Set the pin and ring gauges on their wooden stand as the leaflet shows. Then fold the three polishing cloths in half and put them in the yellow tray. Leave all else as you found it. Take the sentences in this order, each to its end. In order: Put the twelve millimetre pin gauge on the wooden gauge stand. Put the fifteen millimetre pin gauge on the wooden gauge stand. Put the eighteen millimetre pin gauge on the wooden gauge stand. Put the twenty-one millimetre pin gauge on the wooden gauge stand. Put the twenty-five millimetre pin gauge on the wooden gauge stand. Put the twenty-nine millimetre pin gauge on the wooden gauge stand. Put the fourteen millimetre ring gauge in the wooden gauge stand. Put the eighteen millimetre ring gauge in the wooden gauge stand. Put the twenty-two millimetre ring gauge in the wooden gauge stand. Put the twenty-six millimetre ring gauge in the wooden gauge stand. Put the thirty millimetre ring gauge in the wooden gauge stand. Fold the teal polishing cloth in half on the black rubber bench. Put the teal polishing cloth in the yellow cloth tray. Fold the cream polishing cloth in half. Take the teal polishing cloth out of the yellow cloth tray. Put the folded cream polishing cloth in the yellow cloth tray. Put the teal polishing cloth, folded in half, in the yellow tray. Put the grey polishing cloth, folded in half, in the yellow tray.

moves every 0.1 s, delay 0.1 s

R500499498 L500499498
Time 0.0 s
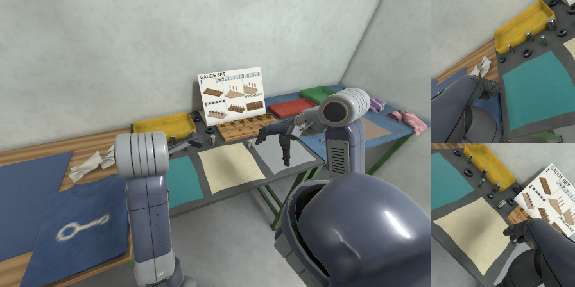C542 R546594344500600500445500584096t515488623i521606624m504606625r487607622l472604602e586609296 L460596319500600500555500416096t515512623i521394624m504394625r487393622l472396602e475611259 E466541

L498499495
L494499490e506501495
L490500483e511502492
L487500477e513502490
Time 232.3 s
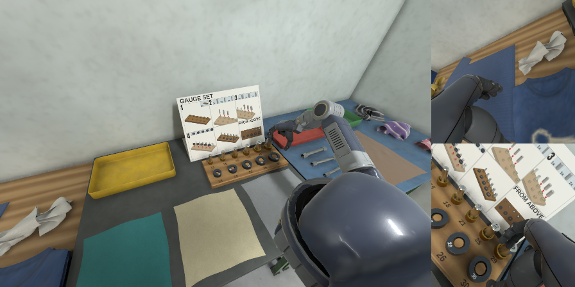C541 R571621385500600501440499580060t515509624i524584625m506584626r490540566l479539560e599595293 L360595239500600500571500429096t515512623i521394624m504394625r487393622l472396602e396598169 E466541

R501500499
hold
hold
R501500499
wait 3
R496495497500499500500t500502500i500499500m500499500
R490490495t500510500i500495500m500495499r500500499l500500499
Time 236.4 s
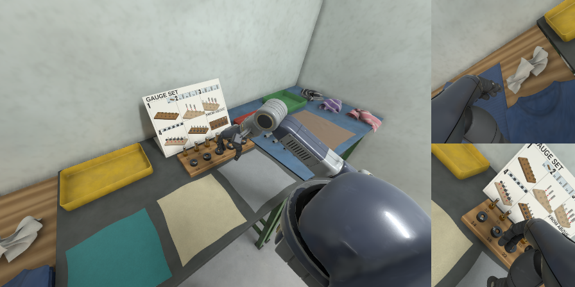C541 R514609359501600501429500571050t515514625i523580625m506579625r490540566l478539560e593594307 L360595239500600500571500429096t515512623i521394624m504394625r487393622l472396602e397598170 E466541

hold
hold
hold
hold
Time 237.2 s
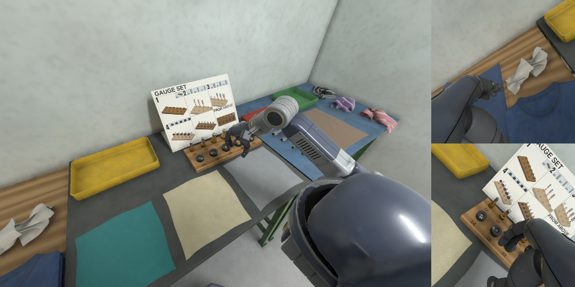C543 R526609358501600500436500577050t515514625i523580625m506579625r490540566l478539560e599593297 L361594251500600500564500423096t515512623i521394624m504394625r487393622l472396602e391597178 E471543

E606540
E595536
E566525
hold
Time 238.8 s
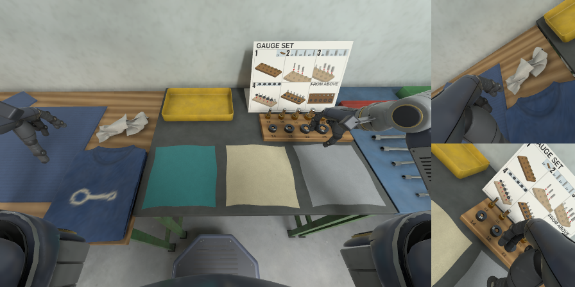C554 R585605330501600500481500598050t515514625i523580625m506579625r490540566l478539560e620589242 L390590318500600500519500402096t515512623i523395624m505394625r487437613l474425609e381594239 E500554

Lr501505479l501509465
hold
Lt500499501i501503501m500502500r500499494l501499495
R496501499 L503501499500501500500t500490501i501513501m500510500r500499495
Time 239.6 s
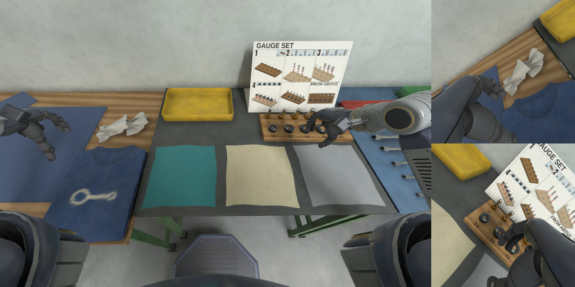C554 R581606330501600500481500598050t515514625i523580625m506579625r490540566l478539560e619590244 L393592318500600500516500401078t515500626i524409626m506406625r490460566l479461560e381595240 E500554

R468506494500499500500 L521512500500505500500t500497498m500511500
R467506494e498501516 L522512500500505500500t500490500m500505500
R467506494e498500518 L522512500500505500500t500498500m500501500
R467506494e496501520 L522512500500505500500t500487499i499508499m500507498r500500498l500500499
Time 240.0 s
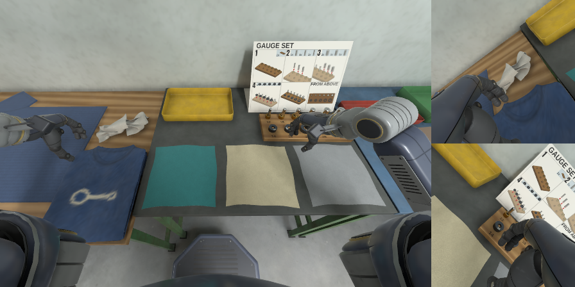C554 R567609328501600500480500598050t515514625i523580625m506579625r490540566l478539560e618591249 L402597318500600500509500400058t515492624i524420626m506419625r490460566l479461560e384599241 E500554

R466506494 L521512500500505500500t500497500i500501500m500502500r500500499l500499500
R467506494 L521512500500505500500i501500500l500500501
R467506494 L522512500500505499500t500501500i501496500r500500501l500500501e506509500
R467506494500499501500 L522512500501505499500i500498500e506508500
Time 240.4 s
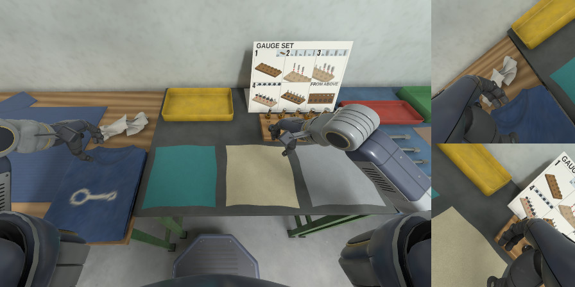C554 R552612326501600500480500598050t515514625i523580625m506579625r490540566l478539560e616592259 L411603319499600500501500400049t515486624i524423625m506422625r490460565l479461559e387604241 E500554

R467506494 L521512500500505500500e507509501
R467506494 L522512500500505500500e508509503
R467505494 L522512500500505500500e508509502
R467506494 L522512500500506500500e507509503
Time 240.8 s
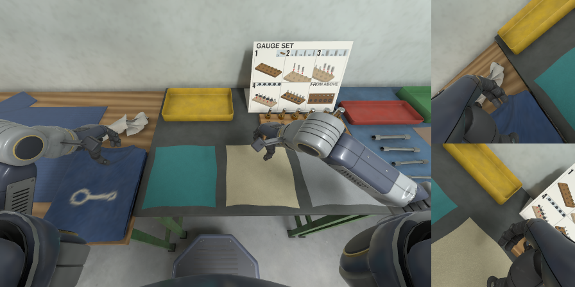C554 R537614324500600500480500598050t515514625i523580625m506579625r490540566l478539560e610594272 L421608319500600500494500400050t515485624i524421625m506421625r490460566l479461560e390608242 E500554

R467506494500499500500 L522512500500506500500e507510502
R467506494 L522512500500505500500e507510502
R467506494 L522512500500505500500e508508502
R467506494 L522512500500505500500e508508502
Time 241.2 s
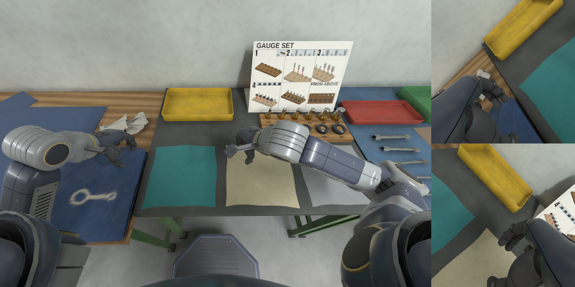C554 R522617322500600500479500598050t515514625i523580625m506579625r490540566l478539560e601594285 L431614319500600500485500401050t515485624i524421625m506421625r490460566l479461560e394611243 E500554

R467506494 L522512499501505500500e508508502
R467506494 L520513499501505500500e508508500
R467506494 L517514500500505500500
R470508495501499500500 L514517500500504499500
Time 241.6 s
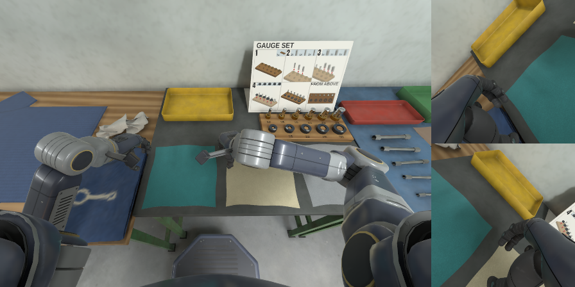C555 R508620320500600500479500598050t515514625i523580625m506579625r490540566l478539560e587595296 L440619319499600500478500403050t515485624i524421625m506421625r490460566l479461560e397615243 E500554

R474511495 L511519500
R480516495e484504504 L508520499500501500500
R486522496e493506499 L505522499
R493526498500500501500e500509494 L502522499
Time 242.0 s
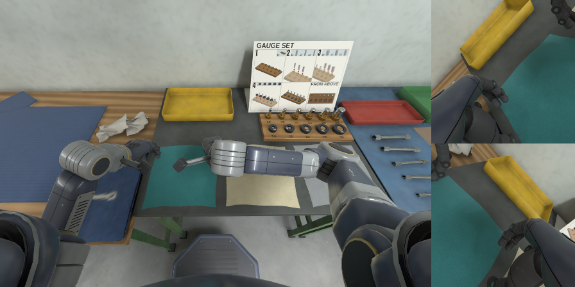C555 R496625319501600500478500598050t515514625i523580625m506579625r490540566l478539560e576597301 L445628319500600500474500404050t515486624i524421625m506421625r490460566l479461560e403618239 E500554

R498527499 L501521499
R501523500 L501517499e501499488
R501518499 L501513499e495495491
R500511499 L500508499e495495495
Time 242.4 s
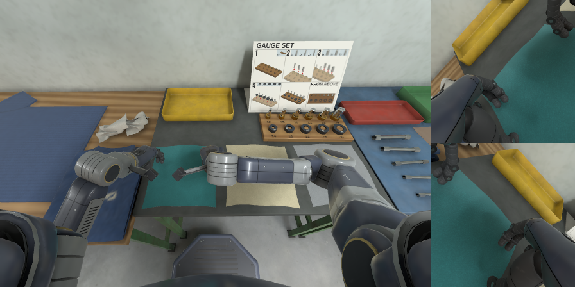C554 R494637319500600500478500598050t515514625i523580625m506579625r490540566l478539560e577601298 L446637320500600500474500404050t515486624i524421625m506421625r490460566l479461560e405620233 E500554

Le498499499
R501500499
hold
hold
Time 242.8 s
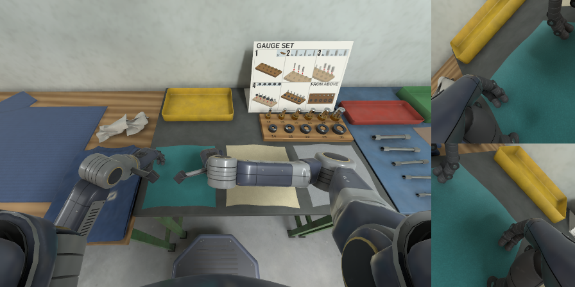C554 R494640319500600500478500598050t515514625i523580625m506579625r490540566l478539560e578602297 L446639320500600500474500404050t515486624i524421625m506421625r490460566l479461560e404618231 E500554

hold
hold
R501499500 L501500500
hold
R501500499
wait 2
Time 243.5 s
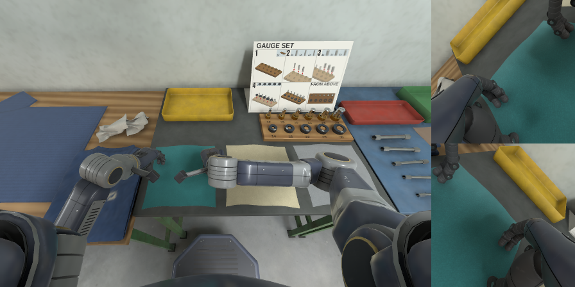C554 R494640319500600500478500598050t515514625i523580625m506579625r490540566l478539560e578602297 L446639320500600500474500404050t515486624i524421625m506421625r490460566l479461560e404619232 E500554

R501500499 L500500498
R501503499 L500503498
R500506498 L501506498
R500507498 L501507499
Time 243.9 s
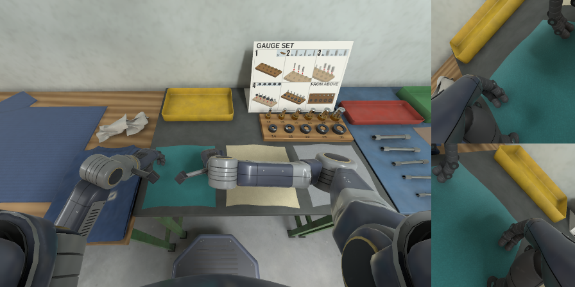C554 R494641319500600500478500597050t515514625i523580625m506579625r490540566l478539560e578602296 L446641319500600500474500404050t515486624i524421625m506421625r490460566l479461560e404618231 E500554

R501506499 L500506499
R501505499 L500505499
L500505499
R501504499 Lm501500500
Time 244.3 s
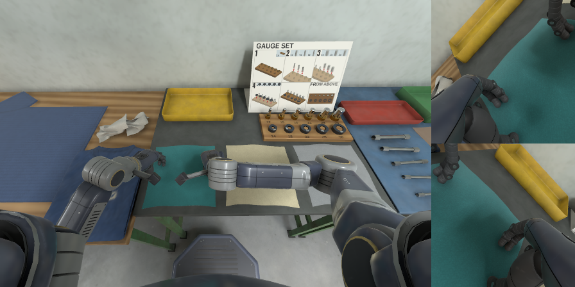C554 R494642319500600500478499598050t515514624i523580625m506579625r490540566l478539560e578603296 L446642320500600501474501404050t515485624i524420625m506421625r490460566l479461560e404618230 E500554

R501503500 L500504500
Rt499500500 L500503499
L500503499t500501501
R501502499 Lm500499501
hold
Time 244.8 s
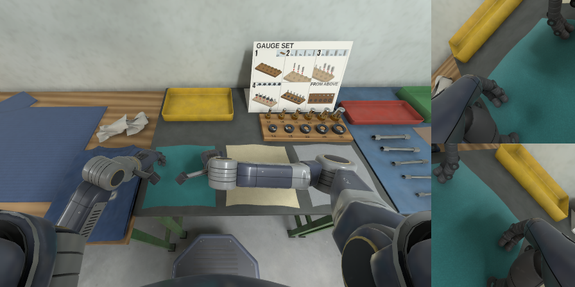C554 R494642319500600500478500597051t515514624i523580625m506579625r490540566l478539560e578603296 L446642320500600500474500404050t515485624i524421625m507421625r490460566l479461560e404618230 E500554

Rt499501500m500501501 L500502499
hold
Lt499502500
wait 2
Rt499503500i500499500m500499500 Lt500499500i500501500m500501500
Rt500513499i500494500m500494499r500500499l501500499 Lt500490499i500505500m500505499r500500498l500500498
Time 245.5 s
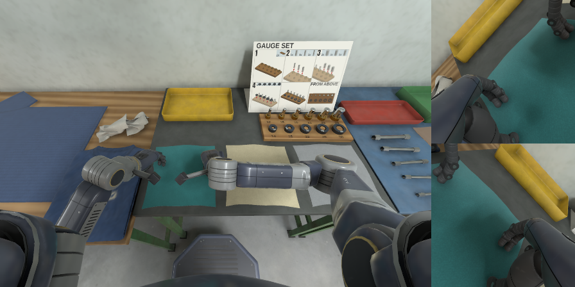C554 R494642319500600500478499598051t515514624i523580625m506579625r490540566l478539560e578603296 L446642320500600500474500404050t515485625i524421625m506421625r490460566l479461560e404618231 E500554

R501503499t501524496i499489499m500489498r500500497l501500497 L500503499t501481497i499509499m500509498r500500497l501500497
Rt502529494i499487498m499486497 Lt501478496i499510499m500511498
Rt502527493i499488498m499489497r500500497l501500497 Lt502481495i499513498m500510498r500500497l501499497
Rt500509498m500493499r500500497l501500498 Lt500494499i500511499m500505500r500500497
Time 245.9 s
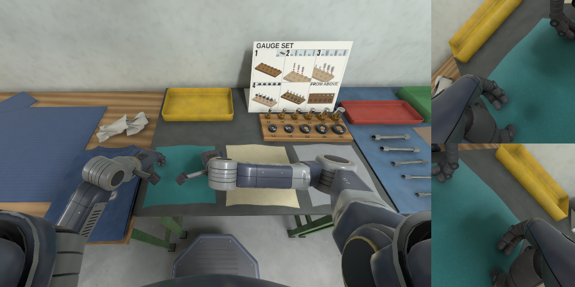C554 R494642319500600500478500598023t516532622i523571624m506569623r490540563l479539557e578603296 L446642320500600501474501404028t516469622i523423625m506429624r490460563l479461557e404618230 E500554

Rt499497502i500495500m500498501l500500498 Lt499518503i501500500m500493502r500500502l500500502
R501502496t499491504r500500497l500500498 L499503497r500500502l500500502
R500499499500500500500t499494502m500500501l500500498 L501499499500500500500i500496500r500501503
R500500499t499498501i500496500m500499501r500501497l500501498 Lt499508501i500497501r500500502l500500502
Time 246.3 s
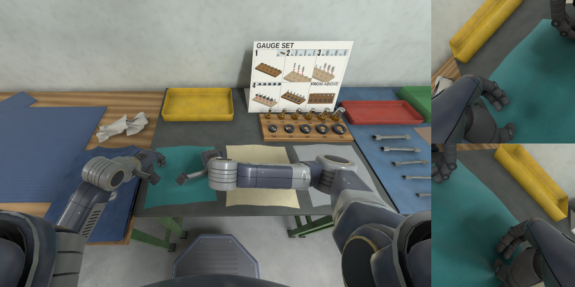C554 R494642319500600501478499598012t516538621i523567624m506563623r490540560l479539555e578603295 L446642320500600501474501404033t516475623i524426625m506428625r490460564l479460558e404618230 E500554

Ri500497500m500498501l500501498 Li500499501
Rt500501501i500498500m500498500 L500500499t500501500i500501500
Ri500497500m500498500r500501499l500501499 Ll500501500
Ri500498500
